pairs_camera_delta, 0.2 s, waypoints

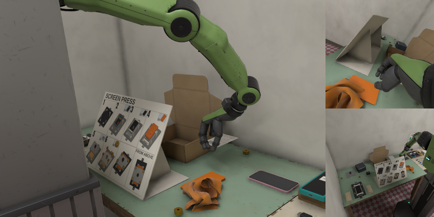R 150 121 1075, -11 98 15, -60 -18 78, 14, tips 15 32 125, 24 61 125, 6 61 125, -10 40 66. Base. Camera 528, -10 -96 -26

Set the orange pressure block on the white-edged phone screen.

position x=+3 y=+24 z=+7 rotation rx=-0.2 ry=-0.3 rz=+0.3 thumb thumb_x=+0 thumb_y=+0 thumb_z=+0 index index_x=+0 index_y=+0 index_z=+0 middle middle_x=+0 middle_y=+0 middle_z=+0 ring ring_x=+0 ring_y=+0 ring_z=+0 | base forward=+0 left=+0 turn_left=+0.0
